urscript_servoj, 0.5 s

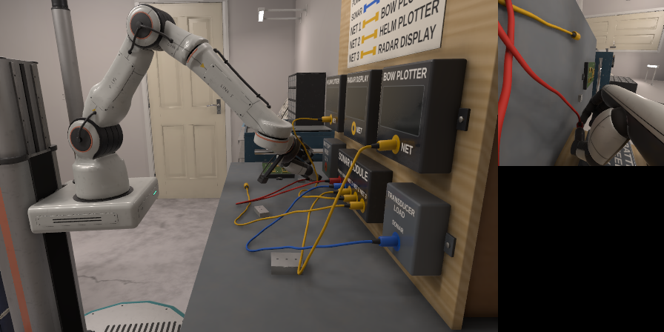R joints 18 32 104 -83 -69 4, 706 9 894, 78 18 -60, -24 97 -2, 1, tips 25 49 154, 26 81 156, 9 61 103, -14 57 92, -30 55 83. Torso joints 456. Base. Camera 448 -959 1175, 5 97 -23, 100 -5 -1
servoj([0.3122, 0.5505, 1.8219, -1.4526, -1.2107, 0.0780])
rq_move(253)
set_thumb([0.025, 0.049, 0.154])
set_index([0.026, 0.081, 0.156])
set_middle([0.009, 0.061, 0.103])
set_ring([-0.014, 0.057, 0.092])
set_little([-0.030, 0.055, 0.083])
set_torso([0.456])
set_base([0.000, 0.000, 0.0000])

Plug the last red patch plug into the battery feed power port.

servoj([0.2428, 0.2217, 2.0357, -1.5095, -0.8432, 0.1798])
rq_move(255)
set_thumb([0.027, 0.069, 0.145])
set_index([0.030, 0.063, 0.146])
set_middle([0.009, 0.062, 0.094])
set_ring([-0.014, 0.058, 0.084])
set_little([-0.030, 0.057, 0.076])
set_base([0.000, 0.000, -0.0002])
